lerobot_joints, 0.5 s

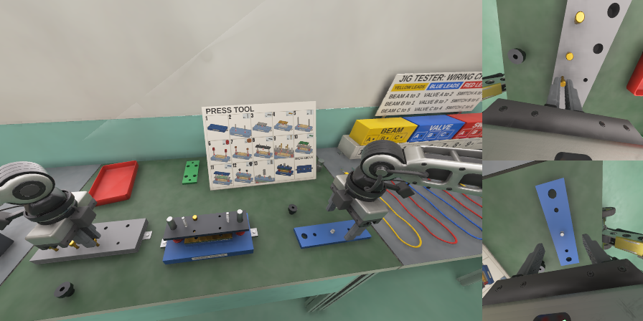R joints 93 74 -107 125 -97 78 -41, 341 -297 74, 0 0 -100, -100 -3 0, 74. L joints 98 76 -115 115 84 -73 -50, 367 349 57, 0 0 -100, 100 1 0, 10. Torso joints 341. Base. Camera 125 -9 476, 78 -8 -62, -10 -99 0
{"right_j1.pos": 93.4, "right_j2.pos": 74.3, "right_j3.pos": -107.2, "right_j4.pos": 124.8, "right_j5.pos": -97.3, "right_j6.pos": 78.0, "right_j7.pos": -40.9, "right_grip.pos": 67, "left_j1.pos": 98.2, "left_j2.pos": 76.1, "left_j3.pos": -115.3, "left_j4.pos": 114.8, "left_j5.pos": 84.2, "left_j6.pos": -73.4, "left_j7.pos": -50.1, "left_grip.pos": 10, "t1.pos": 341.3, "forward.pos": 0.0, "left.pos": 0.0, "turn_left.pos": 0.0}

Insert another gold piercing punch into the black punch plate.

{"right_j1.pos": 93.4, "right_j2.pos": 74.3, "right_j3.pos": -107.3, "right_j4.pos": 124.7, "right_j5.pos": -97.3, "right_j6.pos": 78.0, "right_j7.pos": -40.9, "right_grip.pos": 67, "left_j1.pos": 109.6, "left_j2.pos": 76.6, "left_j3.pos": -112.2, "left_j4.pos": 118.0, "left_j5.pos": 92.3, "left_j6.pos": -85.1, "left_j7.pos": -48.9, "left_grip.pos": 0, "t1.pos": 341.5, "forward.pos": -0.2, "left.pos": 0.0, "turn_left.pos": 0.0}
